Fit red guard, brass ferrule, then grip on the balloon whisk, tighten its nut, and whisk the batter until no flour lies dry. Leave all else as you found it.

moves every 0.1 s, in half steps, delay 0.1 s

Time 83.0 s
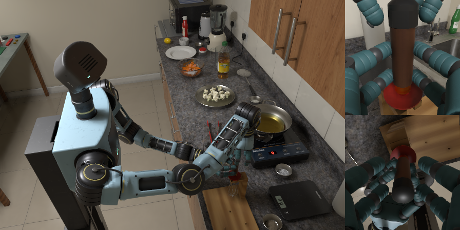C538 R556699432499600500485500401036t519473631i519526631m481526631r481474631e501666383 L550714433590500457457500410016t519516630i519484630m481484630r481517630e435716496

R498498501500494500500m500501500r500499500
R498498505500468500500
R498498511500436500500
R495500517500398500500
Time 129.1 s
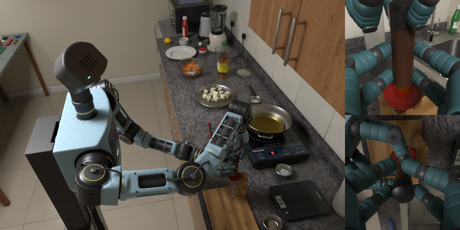C538 R551700437500600499599500513009t519484628i519510625m481519630r481481630e502663381 L550714433590500456456500410016t519517630i519484630m481484630r481517630e435717496

Rt500524487i500468479m500460475r500539475
Rt500523487i500469478m500459472r500540473
Rt500513493i500482487m500460473
Rt500507497i500489494m500466480r500533481
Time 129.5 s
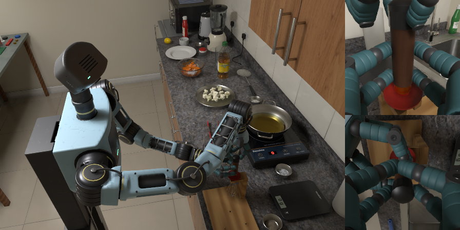C538 R551700437500600499599500513000t519492624i519502621m481518630r481482629e502663381 L550714433590500456456500410016t519517630i519484630m481484630r481517630e435717496

Rt500501500i500497499m500474487r500526487
Rt500496502i500505503m500482493r500517493
R500498500500510500500t500490504i500514505m500492497r500508497
R502500499500530500500t500485505i500521507m500501500r500498500
R506500500500550500500t500500501i500501500m500484493r500516494
R508500499500566500500t500518491i500477486m500467481r500533482
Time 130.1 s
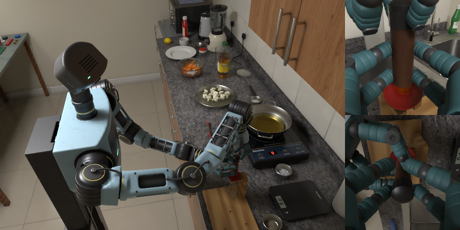C538 R551700437500600499600500508015t519482629i519513627m481519630r481481630e502663381 L550714433590500456456500410016t519517630i519484630m481484630r481517630e435717496

R509500497500572500500t500527485i500465476m500459473r500541473
R509498497500574500500t500518489i500474482
R508498497500566500500t500510495i500486492m500462477r500538477
R506498498499554498500t500504498i500494497m500470484r500531484
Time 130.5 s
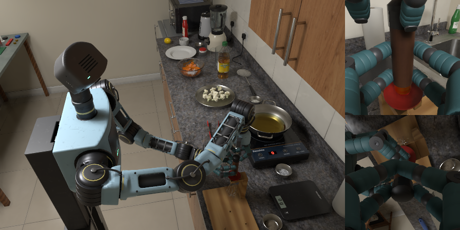C538 R553700437499600499596501471000t519492624i519501620m481518629r481481629e502663383 L550714433590500456456500410016t519516630i519484630m481484630r481517630e435717496

R503498497499538498500t500498501i500502501m500479490r500522490
R499498498500524500500t500493504i500510505m500488496r500513496 Li500537477
Rt500487505i500518507m500497499r500503499
R497498499500508500500t500492503i500512505m500494498r500507498
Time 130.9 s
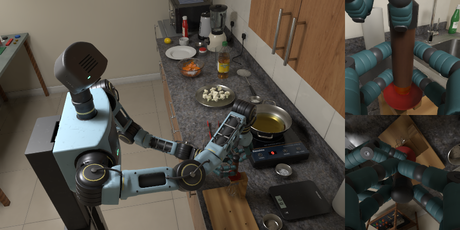C538 R554700437499600500585500448000t519489626i519504622m481518629r481481630e502663384 L550714433590500456456500410016t519516630i519484630m481484630r481517630e435717496

Rt500509495i500488494m500475488r500525488
R497500499499506498500t500524487i500468479m500461475r500539475
Rt500523487i500469479m500460473r500540473
R497498499500506500500t500513493i500482487
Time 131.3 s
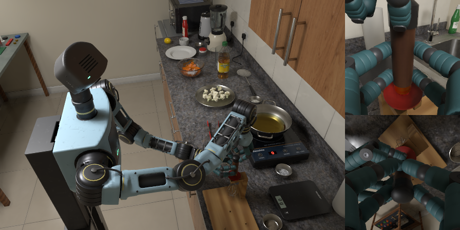C538 R554700437499600500583500445000t519492624i519503622m481518629r481482630e502663384 L550714433590500456456500410016t519516630i519484630m481484630r481517630e435717496

Rt500507497i500490494m500467480r500533480
R497498499500506500500t500501500i500497499m500474487r500526487
Rt500495502i500506503m500483493r500517493
R497498499500506500500t500490504i500514506m500492497r500508497
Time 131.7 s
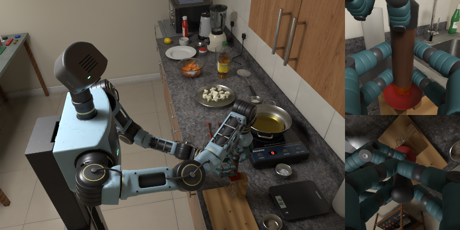C538 R554700436499600500582500443000t519491625i519502621m481518629r481482629e502663384 L550714433590500456456500410016t519516630i519484630m481484630r481517630e435717496

Rt500486506i500521508m500502501r500498501
R497498499500506500500t500500501i500501501m500484494r500516494
Rt500518491i500477486m500467482r500533482
R497500499500504500500t500527485i500465476m500459473r500541473
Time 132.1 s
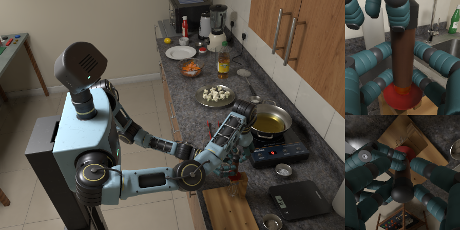C538 R554700436499600500580500441020t519480630i519516628m481519630r481481630e502663384 L550714433590500456456500410016t519516630i519484630m481484630r481517630e435717496

R497500499500504500500t500518489i500474482m500460473
R497498499500506500500t500510495i500485491m500463476r500537476
Rt500507497i500489494m500466480r500534480
R498498501t500495502i500504502m500481491r500519491
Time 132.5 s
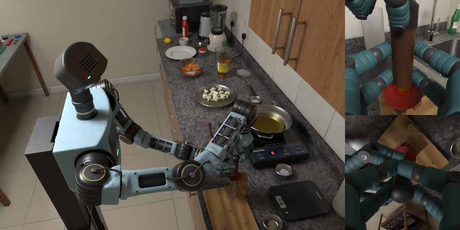C538 R554700436500600500579500439000t519492624i519502621m481517630r481482630e502664384 L550714433590500456456500410016t519516630i519484630m481484630r481517630e435717496

Rt500482506i500522508m500502500r500499500
Rt500478506i500529509m500509501r500491501
Rt500484504i500524507m500510501r500490501
Ri500512503m500509501r500491501
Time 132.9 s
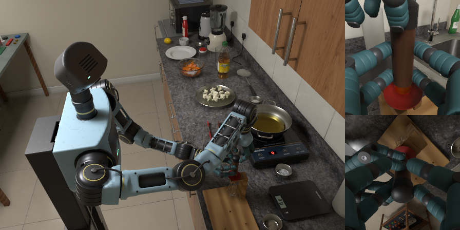C538 R554700436499600500578500438024t519477630i519517628m481521630r481479630e502663384 L550714433590500456456500410016t519516630i519484630m481484630r481517630e435717496

Rt500499501m500504501r500496501
Rt500501500m500501500r500500501
Ri500499500m500499500r500501500
hold
R497500499t500501500
hold
Rt500501500i500499500
Rt500501500
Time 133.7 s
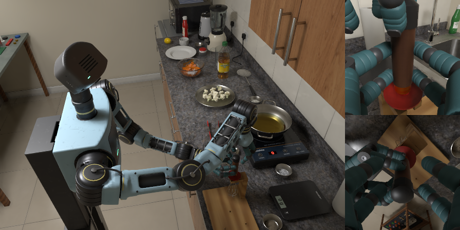C538 R554700436499600500578500438040t519472631i519528631m481527631r481473631e502663384 L550714433590500456456500410016t519516630i519484630m481484630r481517630e435717496

R497494499t500495500i500505500m500506500r500494500
R497476499
R496452499502500499500t500495500i500505500r500494500
R487430494509498497500t500486500i500515500m500515500r500485500e508474476
R478416485520494491500t500480500i500521500m500521500r500479500e511482437
